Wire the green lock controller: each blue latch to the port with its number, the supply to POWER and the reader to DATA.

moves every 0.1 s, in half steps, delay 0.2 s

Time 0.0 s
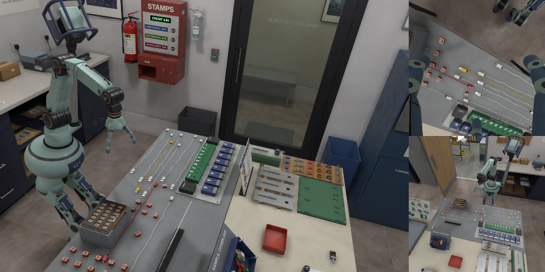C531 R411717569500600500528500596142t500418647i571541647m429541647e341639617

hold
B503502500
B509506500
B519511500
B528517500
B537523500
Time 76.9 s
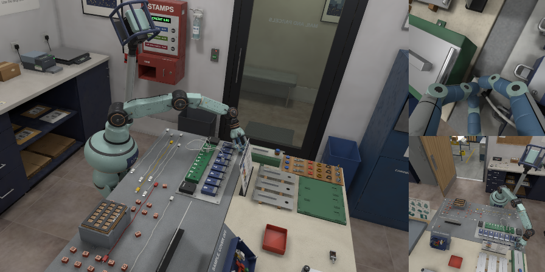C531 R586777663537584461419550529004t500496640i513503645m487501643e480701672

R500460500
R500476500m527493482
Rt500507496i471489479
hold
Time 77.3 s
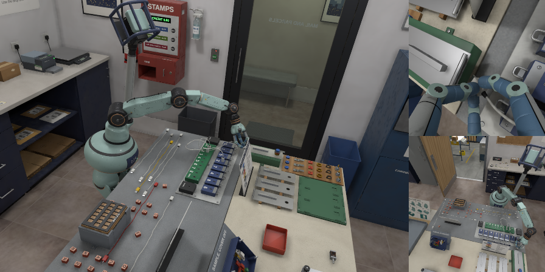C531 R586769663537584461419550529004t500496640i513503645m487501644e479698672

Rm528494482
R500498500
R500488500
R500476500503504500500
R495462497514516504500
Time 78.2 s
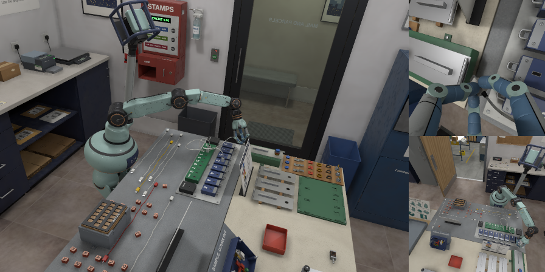C531 R583760663527591470425540553004t500496640i513503645m487502644e480699669

R466488487540546511500i470490479
R466492487540546511500m529495481
R467490486540544511500i470490478
R467488486540544511500i470489478
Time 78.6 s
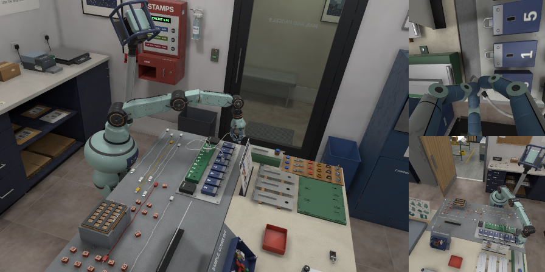C531 R575758661514599492446514583004t500496640i513504645m487502644e480697661

R468488487540544511500
R468488487540544511500
R467486486540544511500t500505497
R464486486540544511500i469489477
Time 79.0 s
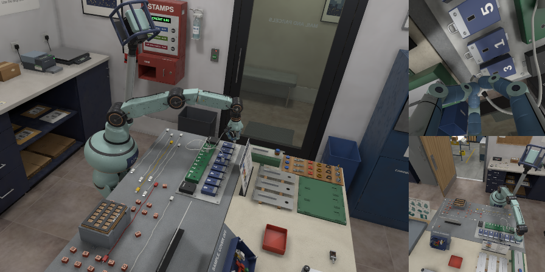C531 R568755659509598518477484596004t500496640i513504645m487502644e476688652

R464490486540544511500m530495480
R473514489540542511500
R484540493539540509500
R495554497525528505500t500504498
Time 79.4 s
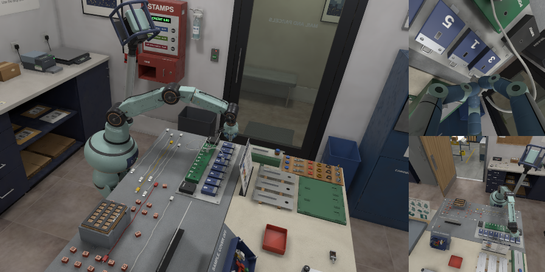C531 R561754657512589544510455589004t500496640i513504645m487502644e470678643

R499554498511512504500
R500544500504504502500
R500528500i469489476
R497514500
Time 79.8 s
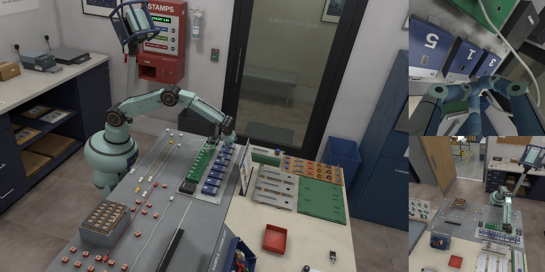C531 R561765657516584553523445580004t500496641i513504645m487502644e471681640

hold
Ri468489476
hold
R502500499m531496480
R503504497t500503499
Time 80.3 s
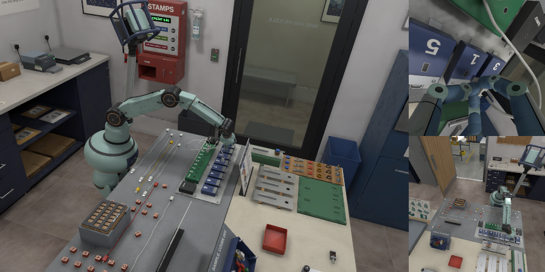C531 R561766657516583553523445580004t500496641i513504645m487502644e472682640

R505510496
R505512496500500503500m530496480
R503512495i468489475
R500512497
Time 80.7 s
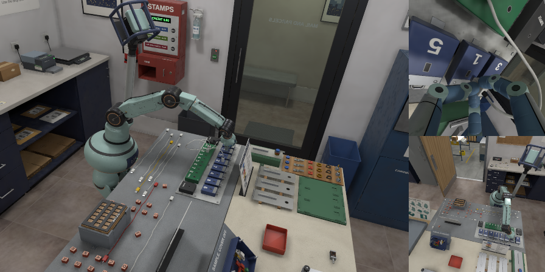C531 R561768656516584552524445580004t500496641i513504645m488502644e473684639

R500510500m531496479
R500508500
R500506500m531496480
R500508500503500500500i468489476
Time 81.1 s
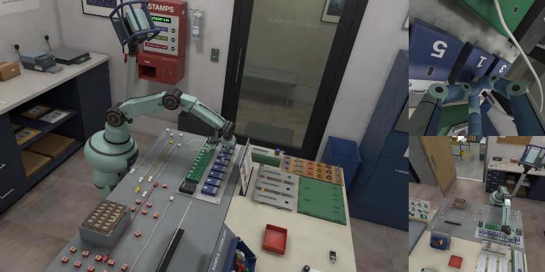C531 R562770655515584552524445580004t500496641i513504645m488502644e473685639

R500512500506500498500t500502499i468490476m530496480
R500514500506500498500
R500516500507500499500i469490477
R501518502m530496480
